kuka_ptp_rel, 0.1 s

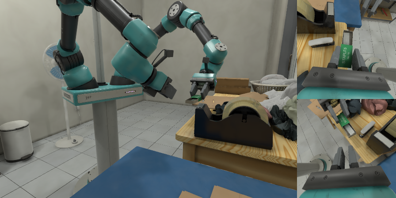R joints -3 53 82 49 48 64, 693 -63 873, 10 81 -57, 99 -13 -1, 14. L joints 0 54 82 53 44 62, 705 90 851, 20 -80 -57, -97 -24 0, 34. Camera 1101 -493 979, -76 62 -21, 63 77 -1

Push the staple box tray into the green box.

R: PTP_REL {A1 -0.23, A2 0.64, A3 -0.89, A4 -0.33, A5 0.64, A6 -0.43}
L: PTP_REL {A1 -0.52, A2 0.38, A3 -1.42, A4 -2.11, A5 2.62, A6 0.80}
L: GRIP(31.4)
